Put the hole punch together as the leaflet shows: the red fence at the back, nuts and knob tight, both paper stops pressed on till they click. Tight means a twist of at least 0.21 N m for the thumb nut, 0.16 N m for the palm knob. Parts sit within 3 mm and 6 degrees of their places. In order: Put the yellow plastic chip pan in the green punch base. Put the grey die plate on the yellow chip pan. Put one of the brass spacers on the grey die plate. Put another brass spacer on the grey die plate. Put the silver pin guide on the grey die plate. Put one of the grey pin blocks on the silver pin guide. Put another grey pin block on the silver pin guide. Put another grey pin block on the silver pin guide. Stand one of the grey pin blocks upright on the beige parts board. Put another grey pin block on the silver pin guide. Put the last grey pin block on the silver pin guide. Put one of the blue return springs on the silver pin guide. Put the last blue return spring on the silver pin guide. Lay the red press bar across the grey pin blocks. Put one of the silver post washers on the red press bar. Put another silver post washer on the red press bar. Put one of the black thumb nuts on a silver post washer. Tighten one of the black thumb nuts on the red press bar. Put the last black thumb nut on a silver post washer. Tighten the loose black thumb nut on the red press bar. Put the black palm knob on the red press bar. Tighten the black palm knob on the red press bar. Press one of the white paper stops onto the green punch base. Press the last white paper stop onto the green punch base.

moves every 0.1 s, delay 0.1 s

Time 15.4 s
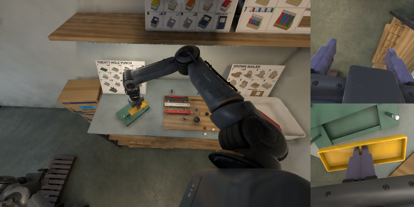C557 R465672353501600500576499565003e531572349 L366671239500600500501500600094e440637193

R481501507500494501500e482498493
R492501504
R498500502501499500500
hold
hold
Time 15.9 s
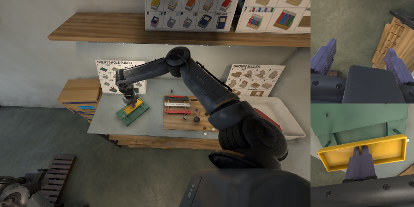C557 R460672355500600501572499569003e526571347 L366670239500600500501500600094e440637193

hold
R500509499
R499519499
R499527498
R499532498
R499532499
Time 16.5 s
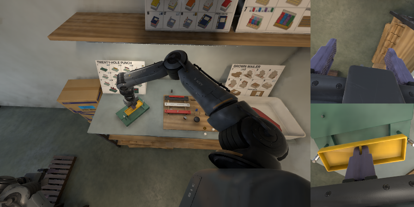C557 R460681354501600500572499569003e523577345 L366670239500600500501500600094e440637193

R499528500
R499521500
R500514500
R500507500
hold
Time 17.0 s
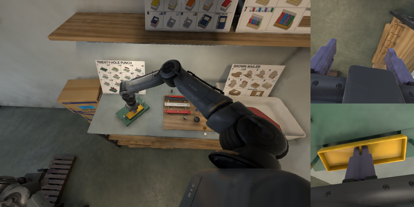C557 R459694354500600500572499569003e520584343 L366670239500600500501500600094e440637193

R500499500
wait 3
R500501500
R500503500
R500505500
R500505500
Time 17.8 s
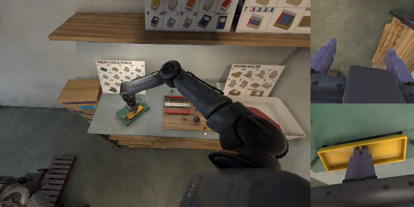C557 R459695354500600501572499569003e520584343 L366670239500600500501500600094e440637193

R500505500
R500505500
R500505500
R500505500500500501500
R500505500
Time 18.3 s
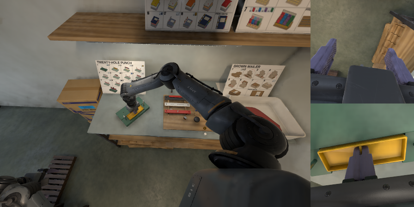C557 R459697354500600500572500569003e520586342 L366670239500600500501500600094e440637193

R500504501
R500503500
hold
hold
hold
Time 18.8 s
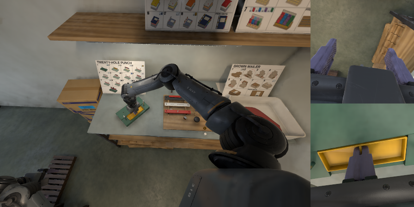C557 R459699354499600500572500569003e519587342 L366670239500600500501500600094e440637193

R500503501
R500506501500500500514
R500505499499500500511
hold
R500500500500500500500
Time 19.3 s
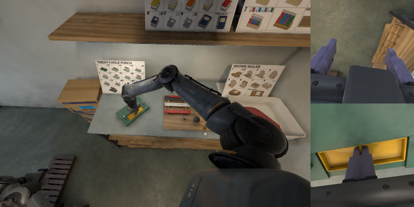C557 R459701354500600500572501569014e519588341 L366670239500600500501500600094e440637193

hold
hold
R499498500
R499488500
R500475500500500500516
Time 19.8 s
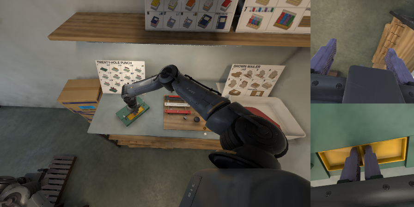C557 R459699354500600500572500569014e519587342 L366670239500600500501500600094e440637193

R501462501
R501455501e510470509
R505453502500499500500
R512457505500497499500
R532474515500493499500
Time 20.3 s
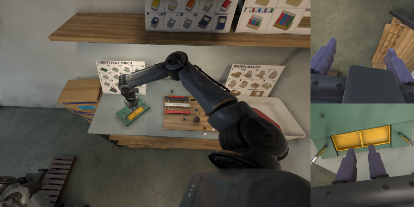C557 R462676355500600501571500571030e527573347 L366671239500600500501500600094e440637193

R551492524499488500500
R560500528499486500500
R560501527500486499500
R558502527500486499500
R559504527500486500500
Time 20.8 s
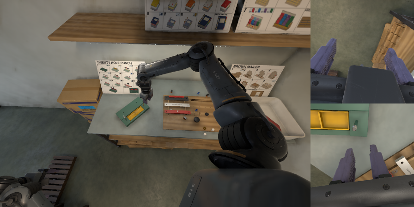C557 R492674369500600500551500586030e555569354 L366671239500600500501500600094e440637193

R559507527500486500500
R559509527500486500500
R557510527500486500500
R558511527500487499500e539511493 Le500500499
R558511527500487499500
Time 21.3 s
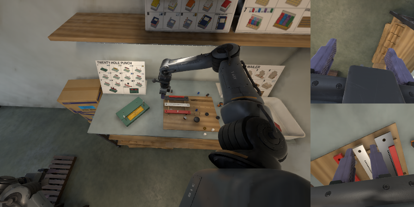C557 R525679384500600500527500596030e580572352 L366671239500600500501500600094e440637193

R557511526500487500500
R548509523500488500500
R540507519500490500500
R528505514500493500500
R519504509501496500500
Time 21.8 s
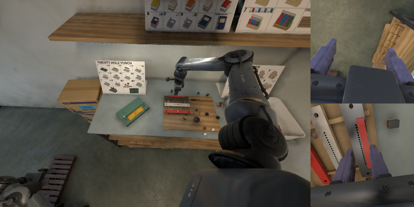C557 R549683395500600499507501600030e591575348 L366671239500600500501500600094e440637193

R509502504501498500500
hold
hold
hold
hold
R499511498
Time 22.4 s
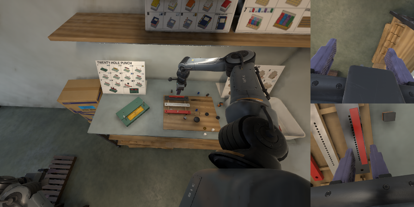C557 R552684396500600500505500600030e592575348 L366671239500600500501500600094e440637193

R498522497500501500500
R498528496
R499528498
R500522500
R500514500
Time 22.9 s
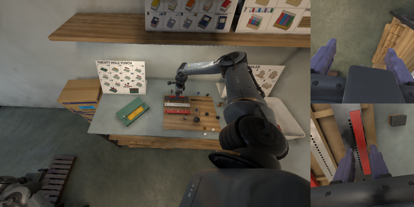C557 R551696395500600500506500600030e586579350 L366671239500600500501500600094e440637193

R500506500
hold
hold
R501500500500500500470
hold
hold
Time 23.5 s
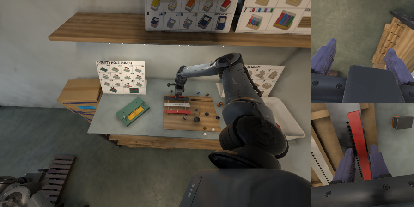C557 R551699395500600500506500600030e585579350 L366671239500600500501500600094e440637193

hold
hold
hold
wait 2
R499489500
R497476499500502500500
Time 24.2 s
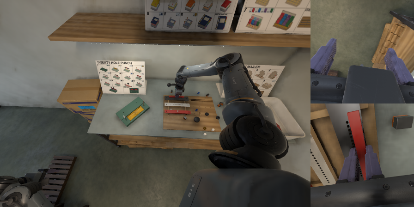C558 R551697394500600500506500600016e586579350 L366671239500600500501500600094e440637193

R486465495500510500500
R474461489499520500500
R459466481499529500500
R450474476500536500500
R446478474500539500500
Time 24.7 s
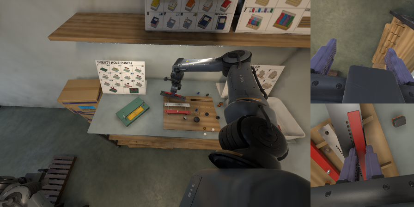C557 R535680387500600500547500588016e587575350 L366671239500600500501500600094e440637193

R446480474500539501500
R446483474500539501500
R446486474499540500500
R445491473499541500500e459499506
R444495473500542500500e455501504
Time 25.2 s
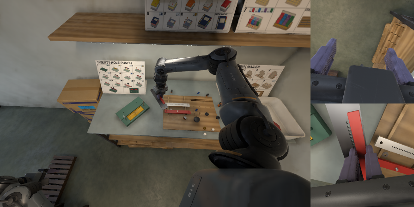C557 R505673372500600500595500531016e569574353 L366671239500600500501500600094e440637193

R444497473500541500500e453504501
R444498473499541501500e451506499
R444498473500541501500
R447498474500539500500
R455499478500534500500
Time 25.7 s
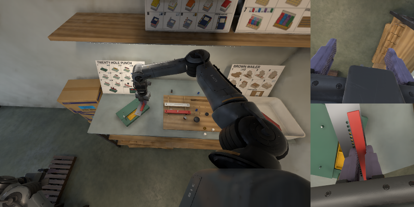C557 R474672358500600500589500455016e542578352 L366671239500600500501500600094e440637193

R463499482500528501500e465502491
R474498488500519501500e474495493
R483498493500512501500e483492495
R492498497500506500500e491495497
R498498499500502500500e496498500
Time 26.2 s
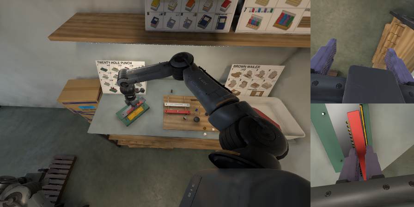C557 R461673351500600500570500428016e530577348 L366671239500600500501500600094e440637193

hold
hold
hold
hold
R500499501
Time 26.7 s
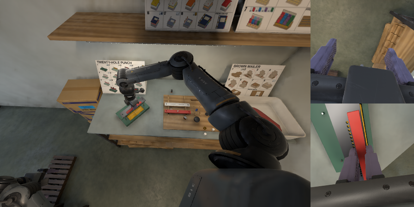C557 R461672351500600499569500428016e530576348 L366670239500600500501500600094e440637193

hold
R499498502
R499498501
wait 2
R500499501
R501502501
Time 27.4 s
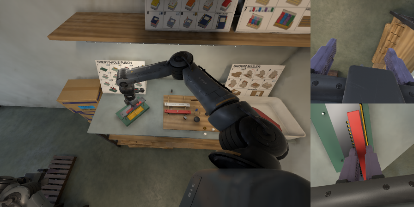C557 R461672352499600500569500428016e530576348 L366670239500600500501500600094e440637193

R501504501
R501504500
R500503500
R500503500
R500504500
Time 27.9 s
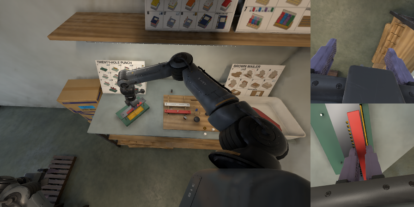C557 R462675352499600500569500428016e530578348 L366670239500600500501500600094e440637193

R500504500
R500504501
R499503501
R499503501
R500504500
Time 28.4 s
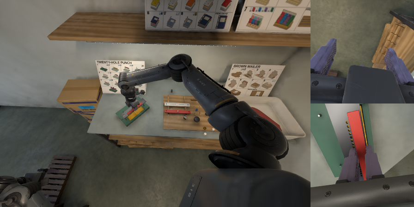C557 R462677352500600499569500428016e529579348 L366670239500600500501500600094e440637193

R500504500
R500504500
R499504501
R500504501
R500503500
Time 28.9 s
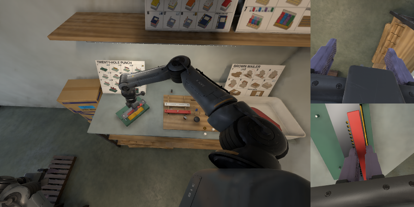C557 R462681352499600499569500428016e529581347 L366670239500600500501500600094e440637193

R500503500
R500505500
R500505500
R500504500
hold
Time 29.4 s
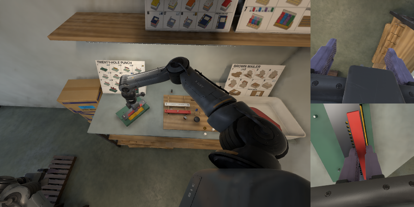C557 R462683352500600500569500428016e528582347 L366670239500600500501500600094e440637193

hold
hold
hold
R500506502
R500516501
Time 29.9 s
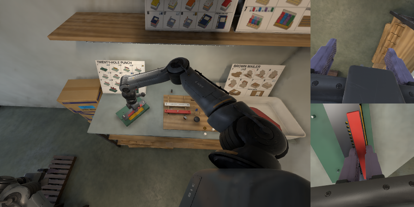C557 R462685352499600499569500428016e528583347 L366670239500600500501500600094e440637193

R501521501
R500521501
R500517501
R500512501501501499515
R500506501501501499511
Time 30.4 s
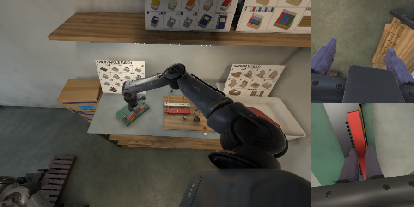C557 R462695352499600499569500428016e526589345 L366670239500600500501500600094e440637193

hold
hold
R500498500
R500489500500500500500
R500477500500500500506e504484505
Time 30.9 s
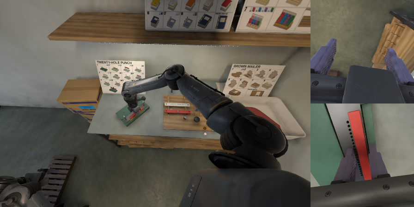C557 R462694352500600500569500428027e526589345 L366670239500600500501500600094e440637193

R500464500
R502458500
R514462497
R529470494
R545485491
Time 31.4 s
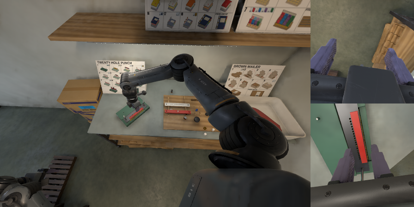C557 R468675350500600500569500428033e536578350 L366671239500600500501500600094e440637193

R555497488
R561505486e554499508
R561507487e555498504 Le501499500
R560508488e555500500
R561508487e556501496 Le500503500
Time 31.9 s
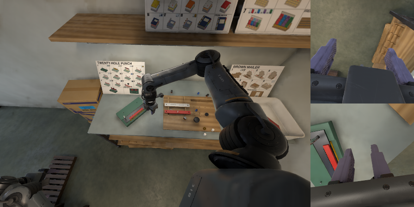C557 R500677343500600500569500428033e566578353 L366672239500600500501500600094e440637193

R560507487e554499492
R560508487
R560508487
R560508487
R560507487
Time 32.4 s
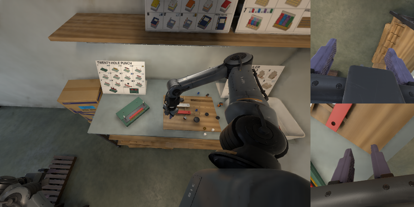C557 R533681336500600500569500428033e597577345 L366671239500600500501500600094e440637193

R560507487
R560508487e554491461
R560508488
R559507487
R560507487
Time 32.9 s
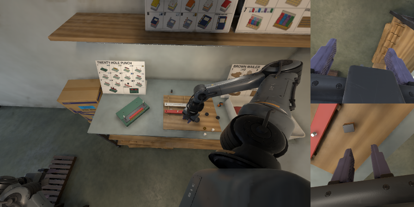C557 R566684328500600500569500428033e625570323 L366671239500600500501500600094e440637193

R560507488e533481452
R558507488e527483453
R549506489e519485461
R540505491e513488469
R528503494
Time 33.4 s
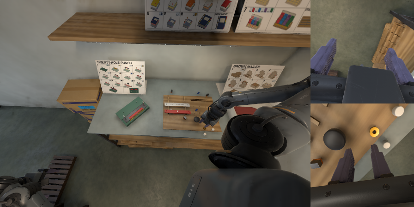C557 R595688322500600500569500428033e638561301 L366671239500600500501500600094e440637193

R518502497
R509501499
hold
hold
hold
R499511499
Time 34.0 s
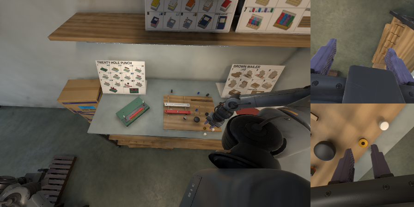C557 R600688321500600500569500428033e639559297 L366671239500600500501500600094e440637193

R498522498
R498528498e496520515
R499527499e496520513
R500521499
R500513500
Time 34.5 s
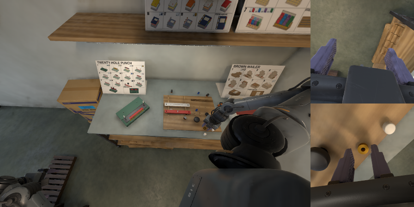C557 R599700320500600500569500428033e637568305 L366671239500600500501500600094e440637193

R501506500
hold
R500500500
R500500500500500500467
hold
R500500500
